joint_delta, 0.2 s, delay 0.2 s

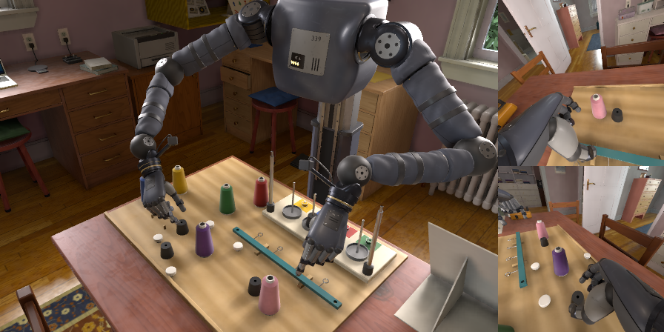R joints 54 42 -83 75 117 -33 -20, 539 -120 73, -31 47 -83, 83 55 0, 27, tips 15 17 124, 15 76 126, 6 43 74, -10 40 66, -21 39 59. L joints 7 51 -27 117 21 -61 74, 497 265 125, 14 -31 -94, -92 -40 0, 48, tips 15 -3 124, 15 -90 125, 6 -44 74, -10 -40 66, -21 -39 59. Torso joints 765. Base. Camera 1048 582 746, -65 -56 -52, -65 76 -1

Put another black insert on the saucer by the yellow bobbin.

R476481516465509496465499t500500500i500501500m500500500r500500500l500500499 L500500500500500500500501t500500500i500499500m500500500r500500500l500500500 B500500500
